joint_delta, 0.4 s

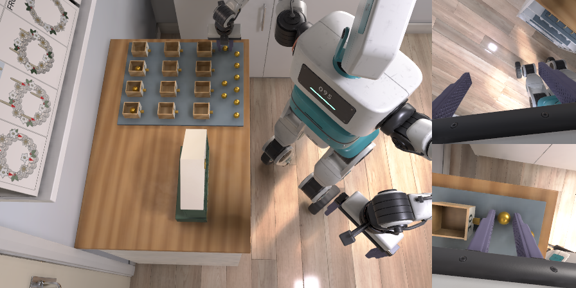R joints 88 135 -108 138 -112 86 -43, 94 -514 875, -15 -16 -98, -75 67 0, 34. L joints -16 130 39 103 131 -96 35, 377 315 1183, 0 0 -100, 0 -100 0, 128. Torso joints 378. Base. Camera 709 231 2126, -22 -32 -92, -77 64 -3

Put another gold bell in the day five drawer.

R498503513503509507497466 B500500500
